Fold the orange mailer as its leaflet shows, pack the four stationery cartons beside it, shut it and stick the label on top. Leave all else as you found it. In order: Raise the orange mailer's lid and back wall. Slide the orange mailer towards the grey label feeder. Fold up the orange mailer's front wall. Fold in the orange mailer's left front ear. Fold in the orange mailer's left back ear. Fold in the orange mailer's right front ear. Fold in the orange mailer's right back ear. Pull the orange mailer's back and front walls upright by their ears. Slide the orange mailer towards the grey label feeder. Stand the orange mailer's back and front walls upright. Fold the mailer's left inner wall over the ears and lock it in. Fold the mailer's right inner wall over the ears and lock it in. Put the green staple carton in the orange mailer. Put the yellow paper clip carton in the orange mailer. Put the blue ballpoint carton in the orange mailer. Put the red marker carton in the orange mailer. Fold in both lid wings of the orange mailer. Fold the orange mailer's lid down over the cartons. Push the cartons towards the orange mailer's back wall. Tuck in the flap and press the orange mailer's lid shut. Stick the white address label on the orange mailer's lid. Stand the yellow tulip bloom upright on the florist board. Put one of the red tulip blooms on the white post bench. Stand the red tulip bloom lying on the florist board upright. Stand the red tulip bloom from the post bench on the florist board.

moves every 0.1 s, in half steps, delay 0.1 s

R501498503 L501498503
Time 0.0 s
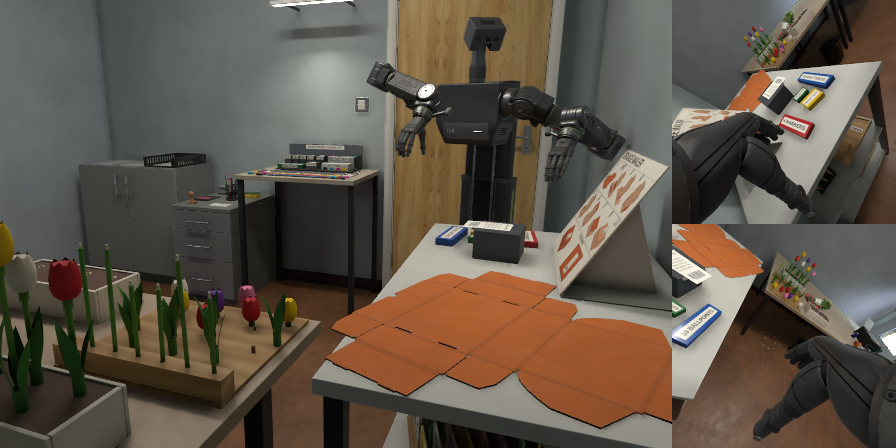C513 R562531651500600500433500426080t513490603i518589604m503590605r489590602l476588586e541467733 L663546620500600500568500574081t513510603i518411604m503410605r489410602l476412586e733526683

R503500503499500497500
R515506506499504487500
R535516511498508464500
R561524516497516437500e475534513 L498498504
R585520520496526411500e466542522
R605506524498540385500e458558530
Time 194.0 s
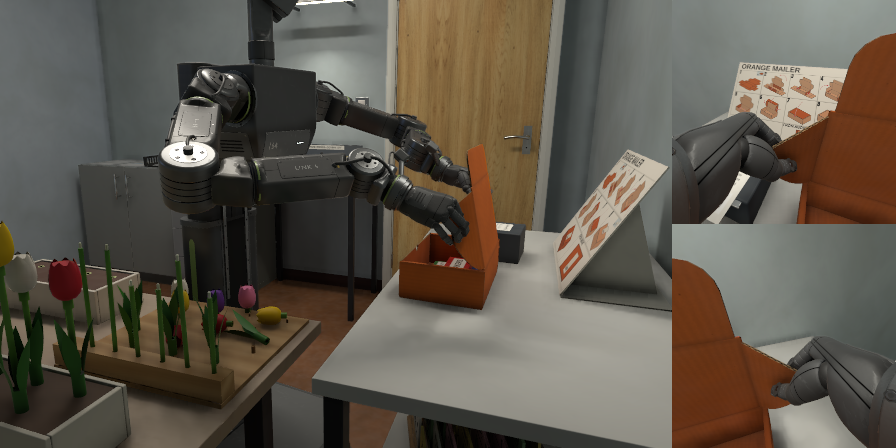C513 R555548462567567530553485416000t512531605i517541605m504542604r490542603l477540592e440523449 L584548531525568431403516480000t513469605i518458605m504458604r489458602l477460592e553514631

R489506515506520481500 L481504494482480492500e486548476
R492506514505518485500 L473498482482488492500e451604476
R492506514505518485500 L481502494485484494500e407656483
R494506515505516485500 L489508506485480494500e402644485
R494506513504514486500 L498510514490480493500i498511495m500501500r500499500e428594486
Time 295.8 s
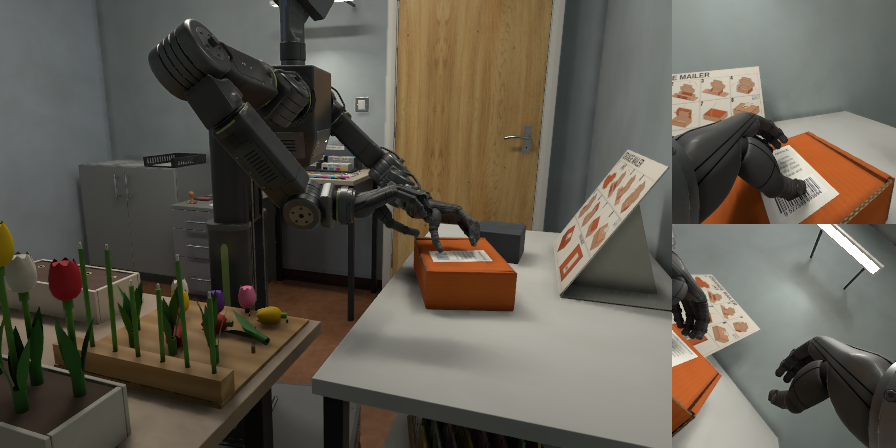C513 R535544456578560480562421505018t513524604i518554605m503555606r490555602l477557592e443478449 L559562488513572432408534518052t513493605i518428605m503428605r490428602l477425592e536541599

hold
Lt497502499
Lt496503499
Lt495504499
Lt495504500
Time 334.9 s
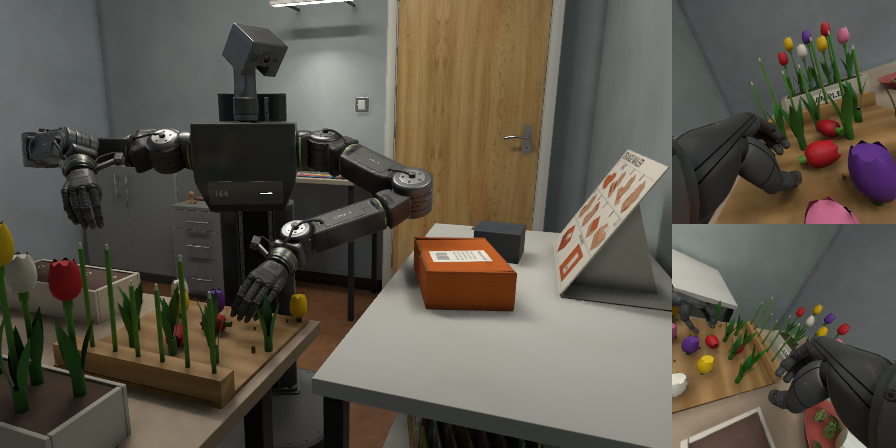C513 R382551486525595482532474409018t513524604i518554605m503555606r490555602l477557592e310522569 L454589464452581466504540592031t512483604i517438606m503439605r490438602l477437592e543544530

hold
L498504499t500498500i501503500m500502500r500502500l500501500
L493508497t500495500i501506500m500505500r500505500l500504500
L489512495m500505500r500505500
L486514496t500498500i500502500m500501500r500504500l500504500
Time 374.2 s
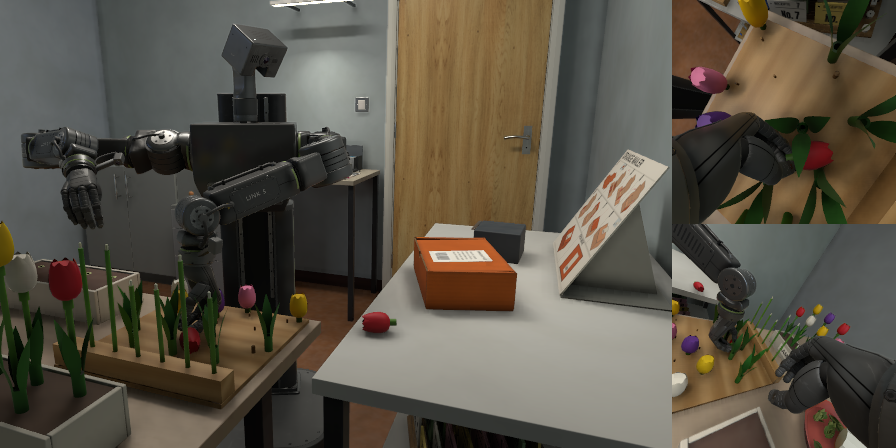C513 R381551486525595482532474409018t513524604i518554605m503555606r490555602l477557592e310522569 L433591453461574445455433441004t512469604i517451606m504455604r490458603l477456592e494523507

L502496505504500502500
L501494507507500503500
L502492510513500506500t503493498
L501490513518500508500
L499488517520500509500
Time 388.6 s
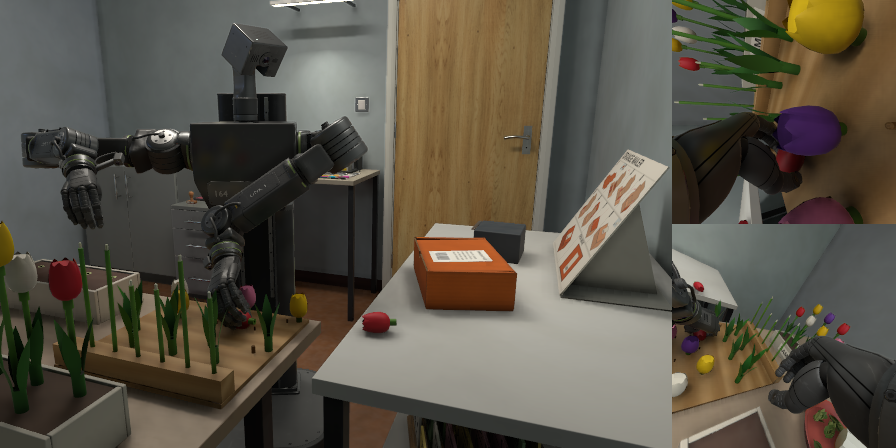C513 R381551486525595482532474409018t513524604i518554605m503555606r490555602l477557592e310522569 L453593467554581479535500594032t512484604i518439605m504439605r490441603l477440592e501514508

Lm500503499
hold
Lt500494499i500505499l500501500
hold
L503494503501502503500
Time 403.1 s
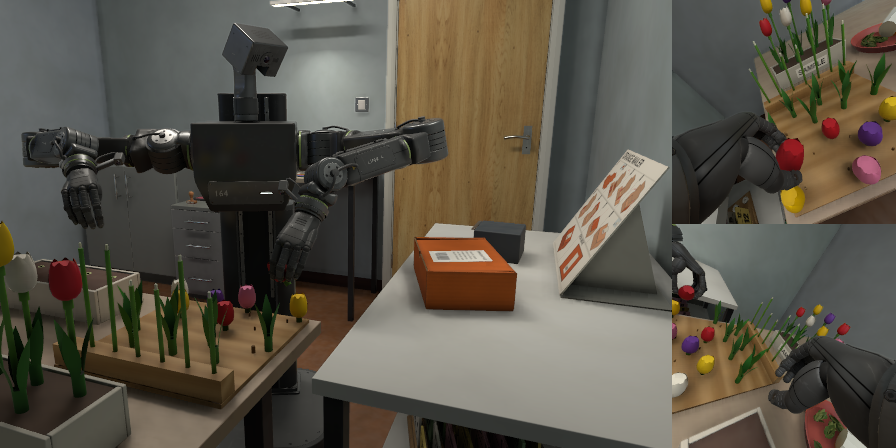C513 R382550486525595482532474409018t513524604i518554605m503555606r490555602l477557592e310522569 L471572472470595512528496596030t513482605i518439606m503440605r490446602l477445592e550515535

L457558499514518552500i500503499
L467556481512512547500t500497500
L477552472509508539500t500496500
L484542471507504529500t500492499i500505499m500502499
L490534474506502522500
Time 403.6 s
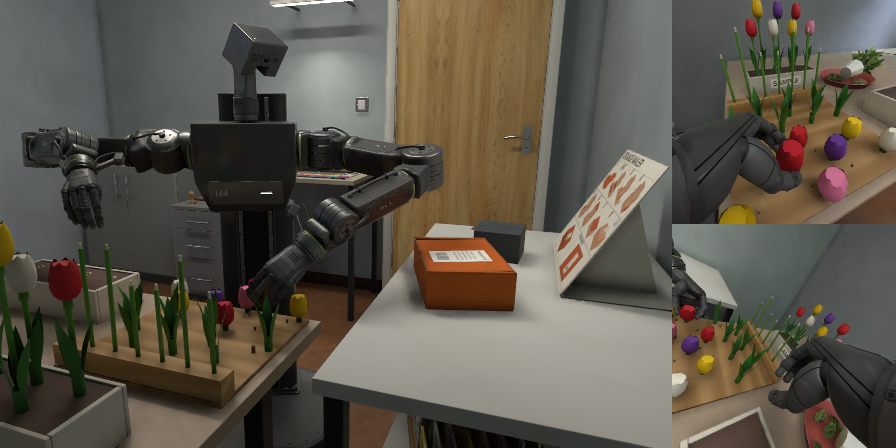C513 R382551486525595482532474409018t513524604i518554605m503555606r490555602l477557592e310522569 L462581473443578526540499592031t513483605i518439605m503440605r490446602l477445592e548531533

L493524477504500515500t501493499i500504500
L495518482504500511500t501495499m500501500
L498512486503500508500
L499508488502500505500t500496499i500503499
Lt500497500
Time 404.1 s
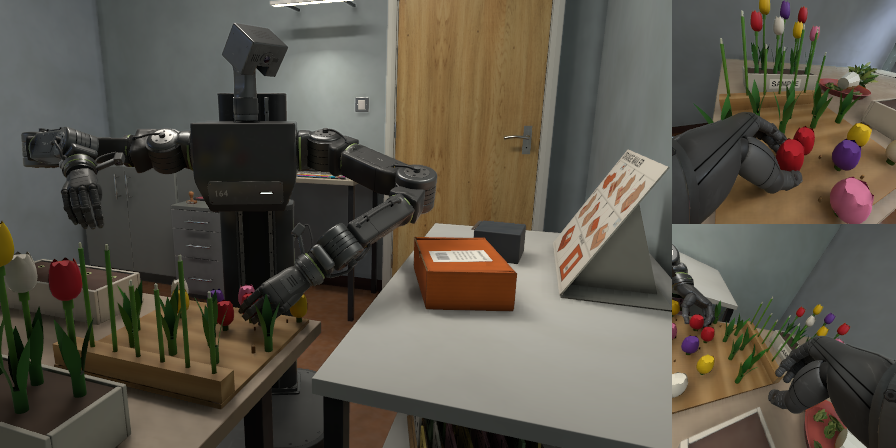C513 R382550486525595482532474409018t513524604i518554605m503555606r490555602l477557592e310522569 L459588467433567531542500591030t513483605i518439606m503440605r490446602l477445592e544542531

L499502497
Lt501496500
Lt501494499
Lt501495499
Lt500496499
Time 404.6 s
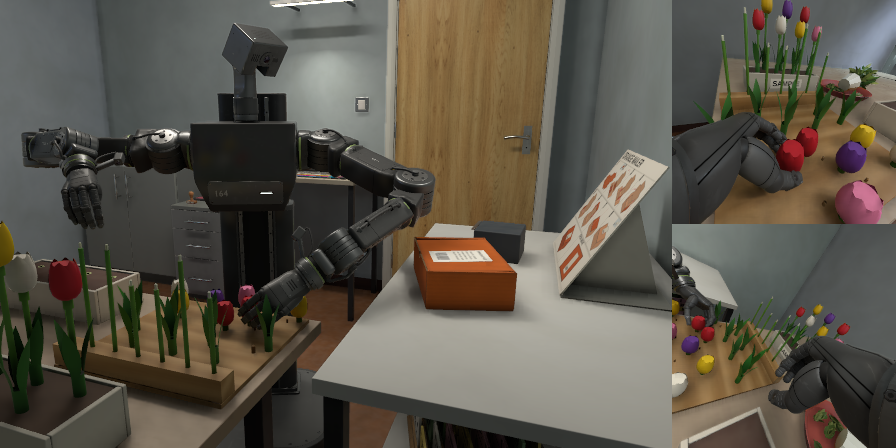C513 R382551486525595482532474409018t513524604i518554605m503555606r490555602l477557592e310522569 L459588466432566531542500591031t513483605i518440605m503440605r490446602l477445592e543543531

L501502503503500499500
L500504500505500498500t500495500
L500506500505500498500t501492499i500504500
L500506500505500498500i500505500
L502506501503500497500t501493499
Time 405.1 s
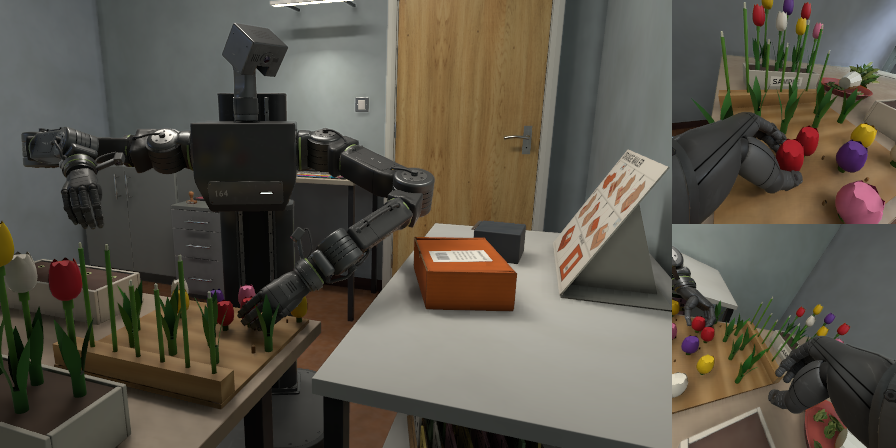C513 R382550486525595482532474409018t513524604i518554605m503555606r490555602l477557592e310522569 L459589466432566533542498591030t513483605i518439606m503440605r490446602l477445592e543543530

L502504501t500495499i499504499
Lt500496499
L499500502t500497499i499503499
hold
hold
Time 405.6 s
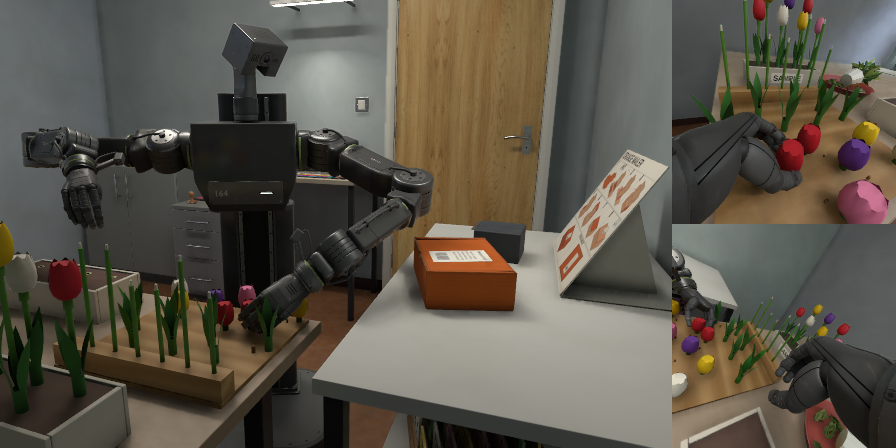C513 R382550486525595482532474409018t513524604i518554605m503555606r490555602l477557592e310522569 L459590465433566534542496591031t513483605i517439606m503440605r490446602l477445592e542543529

L501500503t500493499i500504499
Lt500491499i500505499m500502499
hold
Lt500493499i500504499
Lt500498500i500501500m500501500
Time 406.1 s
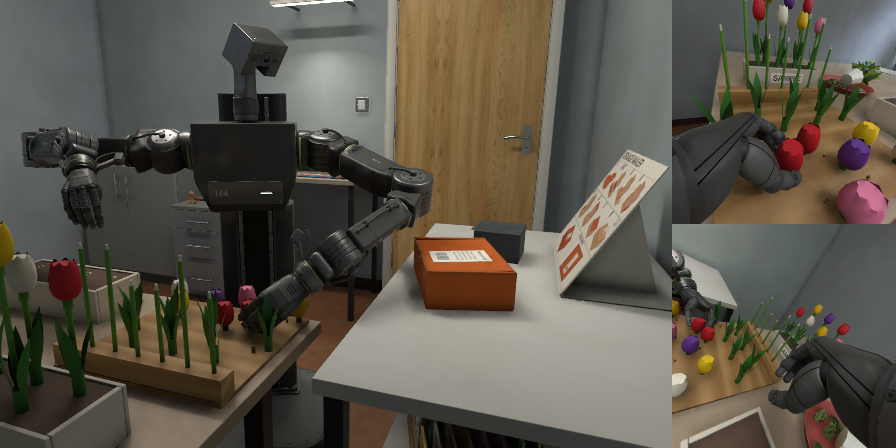C513 R382550486525595482532474409018t513524604i518554605m503555606r490555602l477557592e310522569 L459590466433566534542496591030t513482605i518439605m503440605r490446602l477445592e542543529

Lt500501500i500499500m500499500r500499500l500499500
Lt500502500i500499500m500498500r500498500l500498500
Lt500502500i500498500m500498500r500497500l500497500
Lt500503500i500497500m500497500r500497500l500497500
Lt500505500i500494500m500494500r500493500l500493500
Lt500506500i500493500m500493500r500489500l500487500
Li500495500r500489500
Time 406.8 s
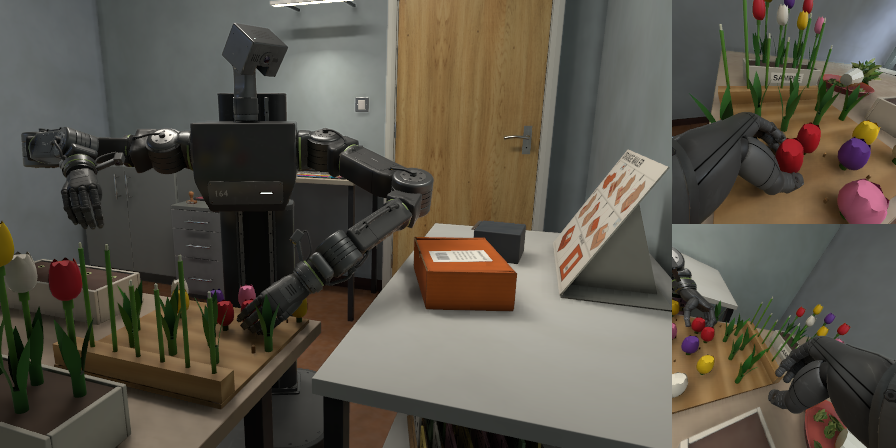C513 R382551486525595482532474409018t513524604i518554605m503555606r490555602l477557592e310522569 L459590466433566534542496591038t513486605i518435605m503436605r490442602l477440592e542543529

Lr500492500
hold
hold
hold
hold
hold
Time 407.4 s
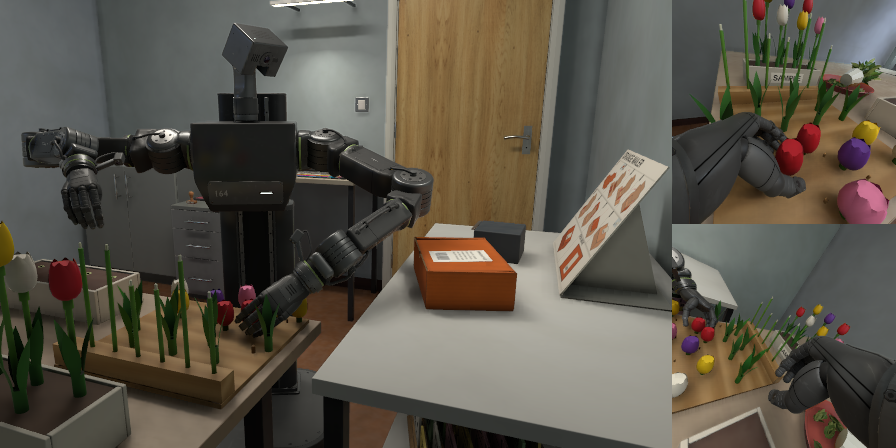C513 R382551486525595482532474409018t513524604i518554605m503555606r490555602l477557592e310522569 L459590466433566534542496591048t513491605i518430605m503431605r489430602l477429592e542543529

hold
Rt500495500i500506500m500505500r500505500l500506500 L502494501500498500500
Rt500489500i500512500m500511500r500511500l500511500 L504488500499496497500
Rt500484500i500516500m500515500r500512501l500516500 L504484500498490490500
Rt500482500i500518500m500517500r500515501l500516499 L504484502496484485500
Rt500482500i500518500m500518500r500517500l500515497 L500486504494482484500e507432490
Rt500482499i499514500m501518499r500520499l500513495 L500488504493482486500e501430487
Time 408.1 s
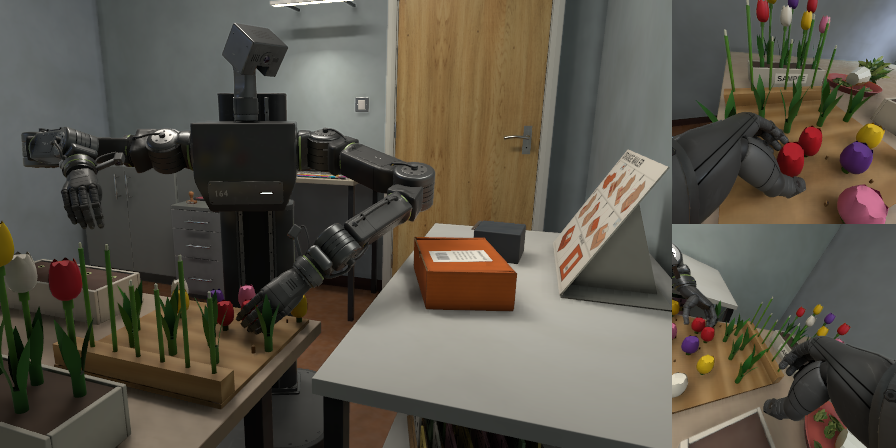C513 R382551486525595482532474409049t512509605i518570606m503570606r490569603l477574592e310522569 L460589465435570529537495593048t513491605i518430605m503431605r489430602l477429592e544538529

Rt500486498i499510499m501514499r500513499 L500488504493484486500e497430488
Ri500507499r500508500l500506497 L501490503494484489500e491436485
Rm500503500r500504500l500503498 L501490503494486493500e491450490
L500490504495488496500e495462496
L499490506495490498500e500482500
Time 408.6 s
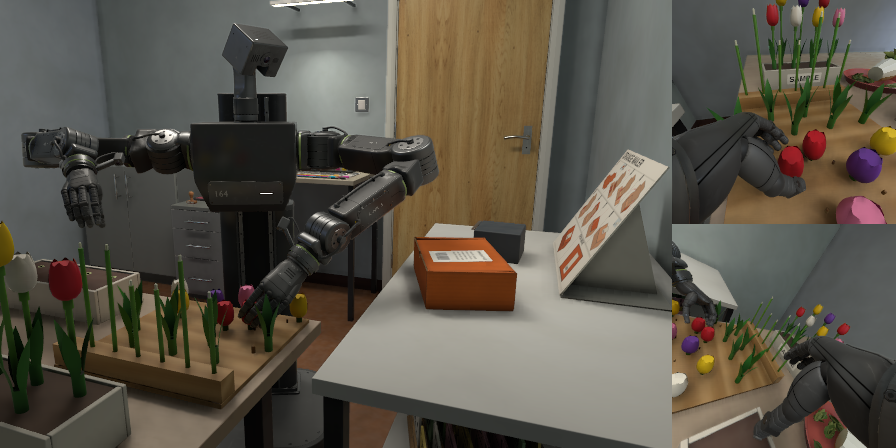C513 R382551486525595482532474409080t512490603i518588604m504590605r490589602l477587586e310522569 L460587465439577518524497597048t513491605i518430605m503431605r489430602l477429592e543524527

L499488506495488498500e507500505
L504484506495486498500e516514514
L508480506494482499500
L510480507496476500500
L512478507497470501500
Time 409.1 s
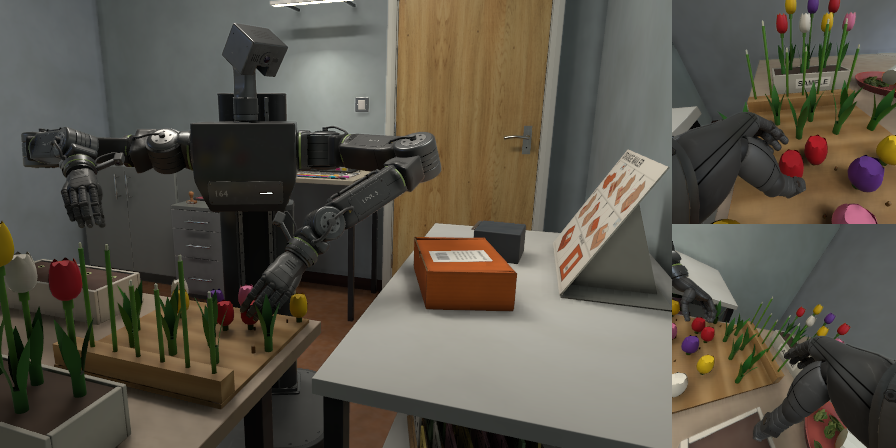C513 R382551486525595482532474409080t512489603i518589604m504590605r490590602l477585587e310522569 L460584466439579509514500599048t513491605i518430605m503431605r489430602l477429592e545524529

L509474508499474502500
L507470510499484502500
L504462506500492500500
L502456505
L499442506
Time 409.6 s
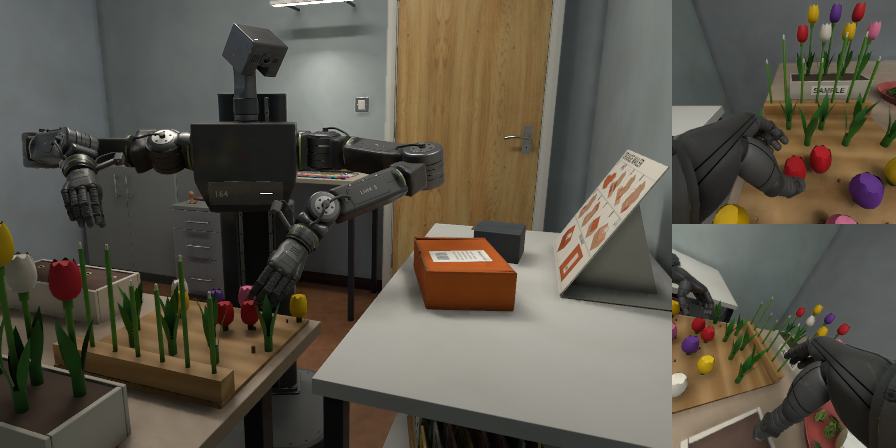C513 R382550486525595482532474409080t512489603i518589604m504590605r490590602l477586587e310522569 L462578467438578498498501600048t513491605i518430605m503431605r489430602l477429592e549528533

L500432511e506458507
L498426523
L498426539
L498434554
L500444564
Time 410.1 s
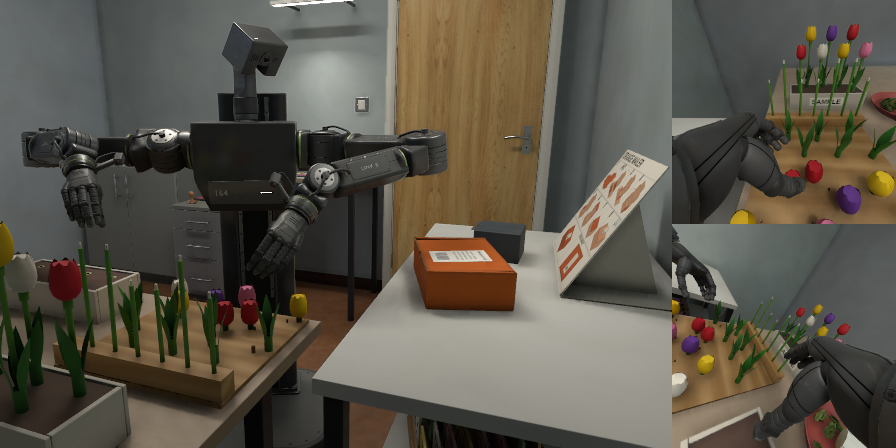C513 R382551486525595482532474409080t512489603i518589604m504590605r490590602l477586587e310521569 L462564470438579498498501600048t513491605i518430605m503431605r489430602l477429592e551520536

L500458565
L500470559
L501484542
hold
L501498507
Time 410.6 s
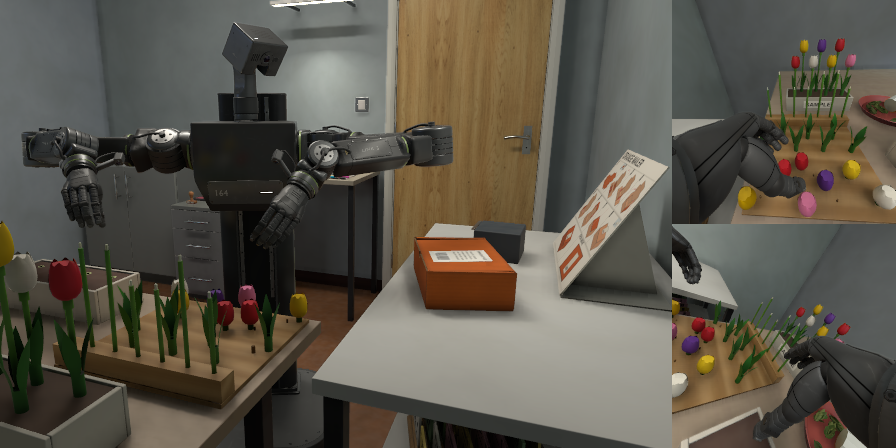C513 R382550486525595482532474409080t512489603i518589604m504590605r490590602l477587586e310521569 L462555482438579497498501600048t513491605i518430605m503431605r489430602l477429592e556517542

hold
hold
hold
hold
hold
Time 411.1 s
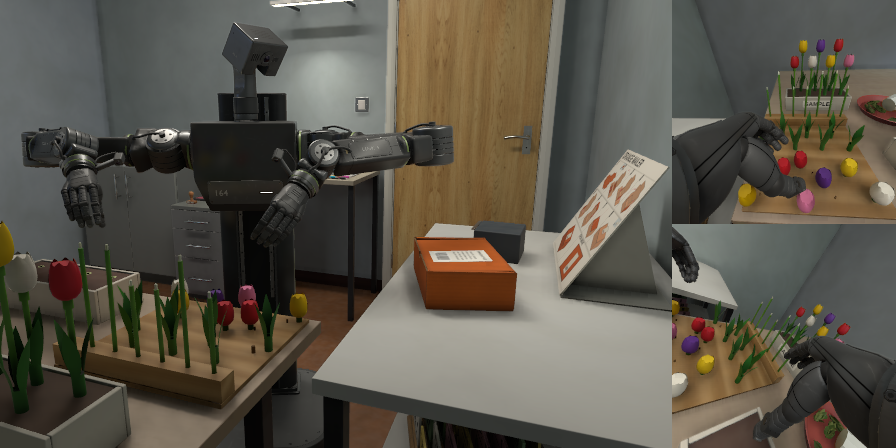C513 R382551486525595482532474409080t512489603i518589604m504590605r490590602l477587586e310522569 L462555483438579498498501600048t513491605i518430605m503431605r489430602l477429592e556517542

hold
hold
hold
hold
hold
